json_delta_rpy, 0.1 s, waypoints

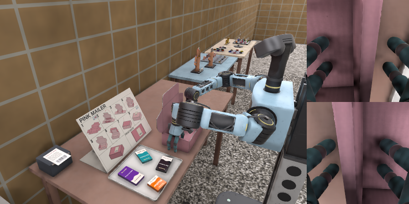R 450 -100 25, 0 -8 -100, 2 100 -8, 53, tips 19 -35 131, 19 34 131, -19 34 131, -19 -34 131. L 451 139 26, 1 8 -100, 0 100 8, 70, tips 19 43 131, 19 -43 132, -19 -43 131, -19 43 131. Base. Camera 90 1034 789, 43 -78 -46, -88 -48 -2

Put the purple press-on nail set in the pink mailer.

{"right": {"position": {"x": 0.3, "y": 0.1, "z": 27.3}, "rotation": {"roll": 0.5, "pitch": 0.0, "yaw": 0.1}, "thumb": {"thumb_x": 0.0, "thumb_y": 0.8, "thumb_z": -0.7}, "index": {"index_x": 0.0, "index_y": 1.1, "index_z": 0.0}, "middle": {"middle_x": 0.0, "middle_y": 0.4, "middle_z": 0.0}, "ring": {"ring_x": 0.0, "ring_y": 0.9, "ring_z": -0.5}}, "left": {"position": {"x": 0.5, "y": 0.5, "z": 26.6}, "rotation": {"roll": -0.2, "pitch": 0.2, "yaw": -0.1}, "thumb": {"thumb_x": 0.0, "thumb_y": -0.5, "thumb_z": 0.1}, "middle": {"middle_x": 0.0, "middle_y": 0.2, "middle_z": 0.4}, "ring": {"ring_x": 0.0, "ring_y": 0.5, "ring_z": 0.0}}, "base": {"forward": 0.4, "left": 0.7, "turn_left": 0.0}}
